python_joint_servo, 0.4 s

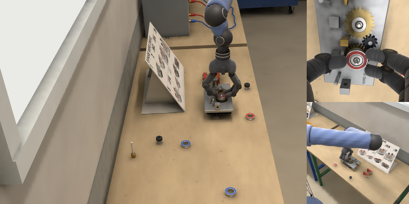R joints 79 55 -111 120 -63 -20 -24, 566 -293 77, 3 4 -100, -99 10 -3, 29, tips 0 -29 160, 15 21 161, -15 23 161. Torso joints 930. Base. Camera 829 1416 1124, 2 -85 -52, -100 3 -8
arm.servo_j([1.386, 0.953, -1.943, 2.086, -1.102, -0.356, -0.411])
arm.gripper.move(0.029)
arm.move_thumb(0.000, -0.029, 0.160)
arm.move_index(0.015, 0.021, 0.161)
arm.move_middle(-0.015, 0.023, 0.161)
torso.move(0.930)
base.move(0.000, 0.000, 0.000)

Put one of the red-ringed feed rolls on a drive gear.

arm.gripper.move(0.038)
arm.move_thumb(0.000, -0.032, 0.160)
arm.move_index(0.015, 0.029, 0.161)
arm.move_middle(-0.015, 0.029, 0.161)
